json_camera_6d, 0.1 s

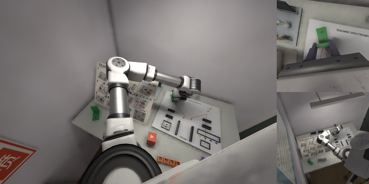R 268 36 695, 2 29 96, 100 4 -3, 39. Base. Head -20 48. Camera 611, 0 -67 -74
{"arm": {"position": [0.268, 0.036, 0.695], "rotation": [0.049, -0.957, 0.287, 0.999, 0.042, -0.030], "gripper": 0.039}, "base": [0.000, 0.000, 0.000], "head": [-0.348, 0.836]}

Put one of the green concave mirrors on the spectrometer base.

{"arm": {"position": [0.268, 0.037, 0.694], "rotation": [0.049, -0.957, 0.286, 0.999, 0.042, -0.029], "gripper": 0.050}, "base": [0.000, 0.000, 0.000], "head": [-0.350, 0.837]}
